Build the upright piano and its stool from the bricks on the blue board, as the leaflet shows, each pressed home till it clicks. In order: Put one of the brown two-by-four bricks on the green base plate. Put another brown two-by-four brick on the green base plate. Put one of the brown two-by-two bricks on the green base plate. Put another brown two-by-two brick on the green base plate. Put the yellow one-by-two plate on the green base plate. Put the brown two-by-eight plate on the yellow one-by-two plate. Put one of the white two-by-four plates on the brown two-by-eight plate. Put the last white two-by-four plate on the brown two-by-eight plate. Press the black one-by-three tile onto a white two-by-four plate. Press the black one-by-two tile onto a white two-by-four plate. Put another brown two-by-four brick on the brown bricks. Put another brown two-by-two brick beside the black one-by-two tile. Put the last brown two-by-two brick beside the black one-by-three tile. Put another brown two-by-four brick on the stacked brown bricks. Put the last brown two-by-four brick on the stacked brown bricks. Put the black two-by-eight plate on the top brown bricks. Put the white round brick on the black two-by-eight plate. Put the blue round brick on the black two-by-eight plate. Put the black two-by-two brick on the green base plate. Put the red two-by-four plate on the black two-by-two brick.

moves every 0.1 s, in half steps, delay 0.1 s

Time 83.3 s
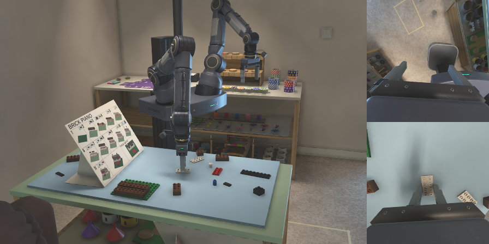C518 R497676612500600500508500600031e501546643 L595607745500600500423500436110e559505800

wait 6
R500504502
R500510502
R498510501
R498508501
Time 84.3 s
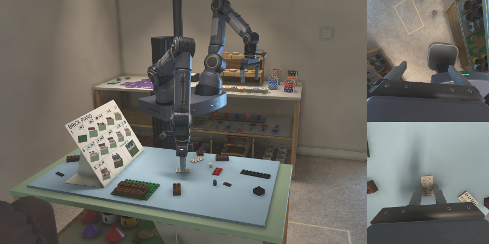C518 R497677612499600501508499600031e502547643 L595607745500600500423500436110e559505800

R500504502
R500502500
R500500500498500500483
hold
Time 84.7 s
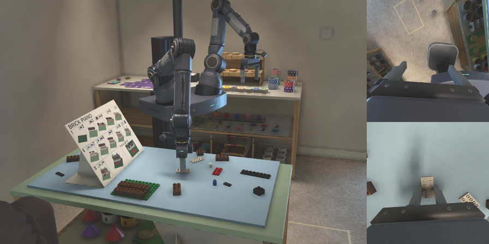C518 R497679612500600500508500600031e501548642 L595607745500600500423500436110e559505800

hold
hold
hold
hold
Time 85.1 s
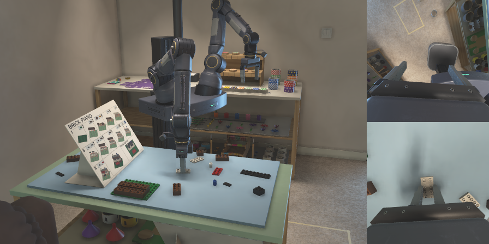C518 R497678612500600500508500600025e501548642 L595607745500600500423500436110e559505800

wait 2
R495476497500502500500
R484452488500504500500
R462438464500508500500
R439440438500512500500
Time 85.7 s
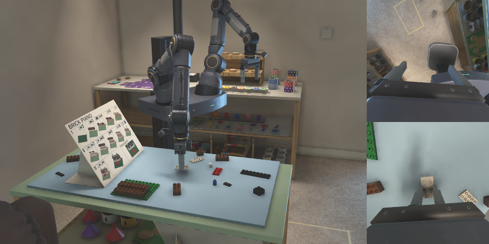C518 R495672609500600500510500600025e500544644 L595607745500600500423500436110e559505800

R423452419500516500500
R416466413500516500500
R414474413500514500500
R413480410500514500500
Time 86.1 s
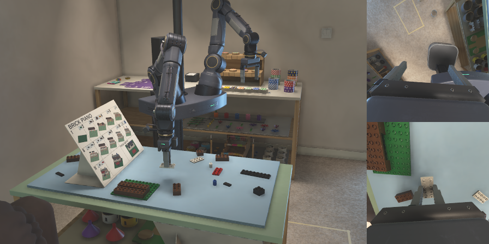C518 R481663594500600500520500598025e492543641 L595607745500600500423500436110e559505800

R414488413498514500500
R414496413498514500500
R429512429498512500500
R446526445498510501500
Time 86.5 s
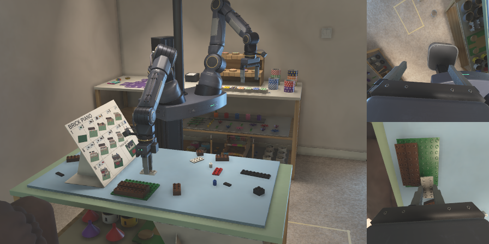C518 R460661573500600500531500595025e481554634 L595607745500600500423500436110e559505800

R471532468498506501500
R489530487
R500518500
R501506502
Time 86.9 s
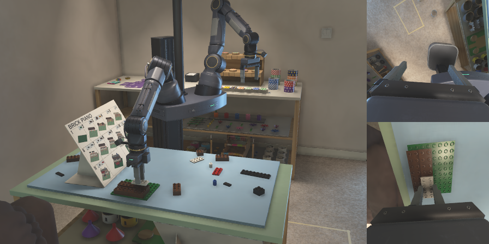C518 R454668567499600500535500594025e476566629 L595607745500600500423500436110e559505800

hold
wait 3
R501496502
hold
hold
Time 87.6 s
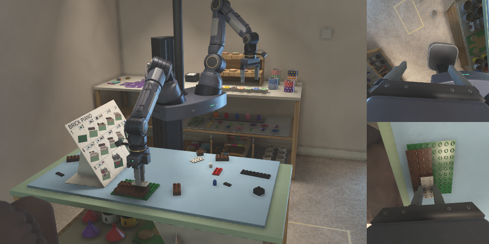C518 R454668567499600500535501594025e476567629 L595607745500600500423500436110e559505800

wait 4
R500502502
R497506503500502500500
R497508503
R500504502
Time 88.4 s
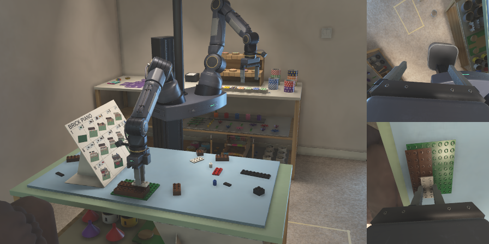C518 R454669567499600500535500594025e476567629 L595607745500600500423500436110e559505800

hold
R500500502
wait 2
R500510502
R500520502
R500526502
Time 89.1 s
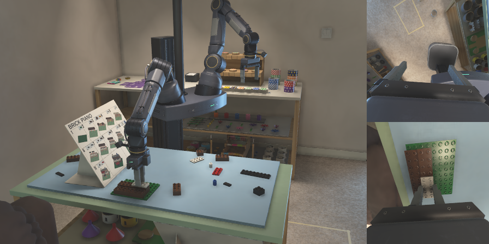C518 R454670567499600500536501593025e475568629 L595607745500600500423500436110e559505800

R500532502
hold
hold
hold
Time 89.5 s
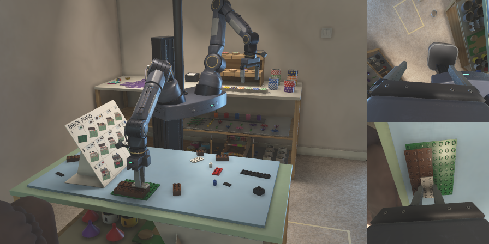C518 R454671567499600499535501593025e475569629 L595607746500600500423500436110e560505800

R500512502500500498510
R500500502500500498506
R500498502500500500500
hold
hold
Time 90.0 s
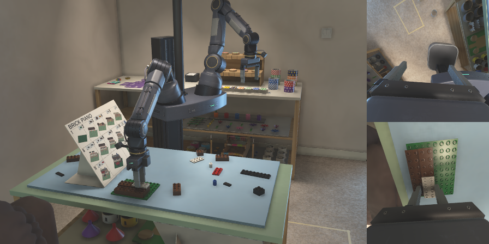C518 R454671567500600500535500593035e475569629 L595607745500600500423500436110e559505800

hold
hold
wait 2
R502476507500498500500
R509454515500494500500
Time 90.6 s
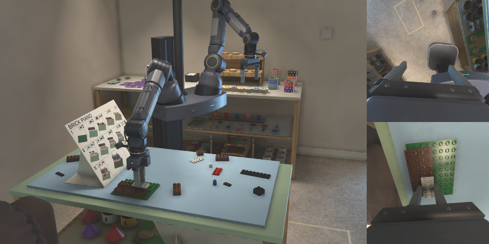C518 R454671567500600500535500593031e475568629 L595607745500600500423500436110e559505800

R530444536500482500500
R550452564500472500500
R566468582500468500500
R572488592500466500500
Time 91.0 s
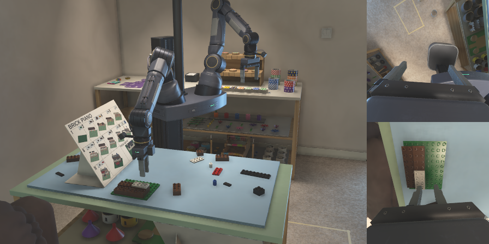C518 R460661574500600500523500597031e480554634 L595607745500600500423500436110e559505800

R575500595502464500500
R577506597502464500500
R575508597500466500500
R575508597500466500500
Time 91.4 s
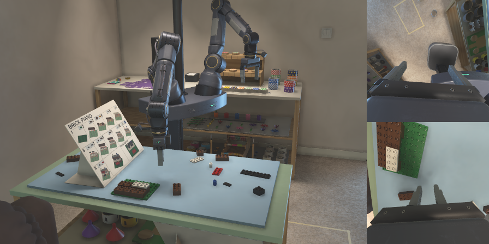C518 R476660594500600500498500600031e487540642 L595607745500600500423500436110e559505800

R573508594502466500500
R575510595502464499500
R573510594502464500500
R575512597500464500500
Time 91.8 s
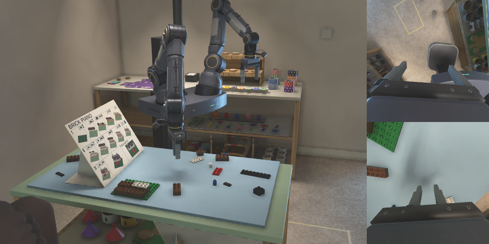C518 R492662614500600500472500596031e494533649 L595607745500600500423500436110e559505800

R571518590500466500500
R569526587500468498500
R555536569502474499500
R538542553502478500500
